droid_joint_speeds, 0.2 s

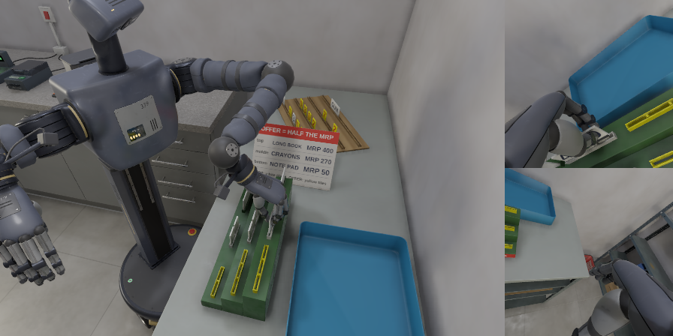R joints 114 94 -80 137 85 -92 52, 369 -359 1155, 0 0 -100, 98 -17 0, 96, tips 15 -12 123, 21 106 124, 4 106 125, -13 107 122, -28 104 102. L joints 101 18 -103 99 61 -93 112, 573 60 1025, 5 3 -100, -86 -50 -6, 0, tips 15 -40 124, 24 -54 125, 7 -55 125, -10 -43 56, -22 -41 51. Torso joints 713. Base. Camera 884 -344 1641, -51 55 -66, 74 67 -1

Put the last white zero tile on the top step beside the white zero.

[0.00, -0.01, 0.00, 0.00, 0.00, -0.01, 0.01, 0.00, 0.000, 0.000, 0.000, 0.000, 0.000, 0.000, 0.000, 0.000, 0.000, 0.000, 0.000, 0.000, 0.000, 0.000, 0.000, -0.05, -0.03, -0.03, -0.01, -0.07, -0.01, 0.09, 1.00, 0.000, 0.000, 0.000, 0.000, 0.000, 0.000, 0.000, 0.000, 0.000, 0.000, 0.000, 0.000, 0.000, 0.000, 0.000, 0.000, 0.000, 0.000, 0.00]
